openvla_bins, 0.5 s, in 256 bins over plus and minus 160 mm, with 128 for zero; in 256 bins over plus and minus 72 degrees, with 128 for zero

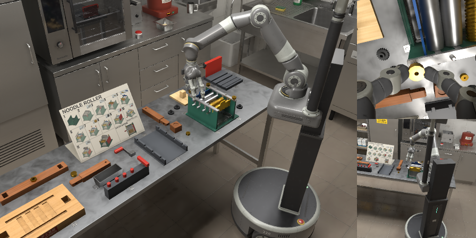R 74 -177 2067, 0 81 59, 46 53 -72, 19, tips 0 -22 175, 30 95 177, 0 20 177, -30 96 176. Base. Camera 2115, 1 -81 -59

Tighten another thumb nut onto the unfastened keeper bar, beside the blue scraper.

128 134 133 128 128 128 7 128 128 128 128 128 128 128 128 128 128 128 128 128 128 128
